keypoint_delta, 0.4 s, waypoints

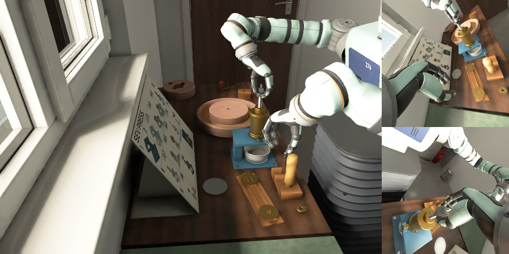R 191 409 862, 0 100 0, 60 0 -80, 22, tips 12 22 104, 18 57 105, 4 56 104. L 184 409 577, 0 100 0, 60 0 -80, 25, tips 13 -20 104, 18 -58 105, 3 -58 105. Base. Camera 661, -3 52 86, 100 5 0

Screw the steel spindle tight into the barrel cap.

R501500501528500493472499509t504524492i499483495m500492498 L500500501503500496497500503t500499500i501499500m500500500 B500500500
